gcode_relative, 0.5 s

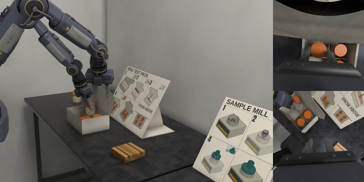R 546 -211 220, 22 26 -94, 77 -64 0, 41. L 597 43 89, 34 0 -94, 0 -100 0, 51. Base. Camera -20 -1374 587, 52 81 -26, 84 -54 2

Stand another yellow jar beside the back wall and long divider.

T2 G91 G1 X0.4 Y0.6 Z-32.3 A0.0 B0.0 C0.0 S61.5
